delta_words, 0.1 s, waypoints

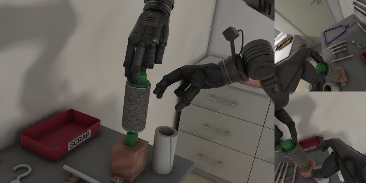R 107 301 701, -64 67 -37, -50 0 87, 69, tips 15 5 125, 24 89 126, 6 89 125, -10 40 66, -22 39 60. L 22 232 653, -1 100 0, 26 0 96, 24, tips 8 -25 123, 24 -61 124, 7 -67 124, -9 -41 57, -21 -41 52. Base. Camera 1188, 4 38 92, 100 -10 0

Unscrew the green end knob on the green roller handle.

R away 1 tipaway 0 open 1t500500500i500499500m500500500r500500501l500500501 L right 4 down 12 ccw 15 close 14t510472491i498510497m499515495r500500500l500499499 B500500500
